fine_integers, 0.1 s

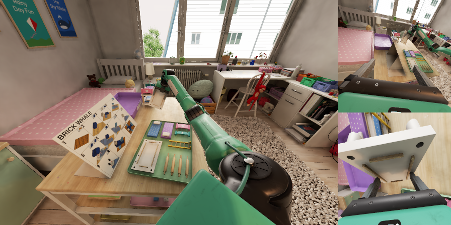R 772 -604 177, 43 8 -90, -68 -63 -38, 85. L 593 248 402, 38 -86 -35, -91 -42 5, 110. Base. Head -45 34. Camera 108 -52 581, 59 -59 -55, -71 -71 0
77196,-60378,17679,-25652,11916,-5347,8463,59276,24800,40166,18366,-11256,12335,11000,0,0,0,-7851,5919

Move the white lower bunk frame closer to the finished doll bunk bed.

77347,-59820,16183,-23102,14500,-4431,7455,59248,24772,40199,18365,-11265,12339,11000,0,4,3,-7839,5923
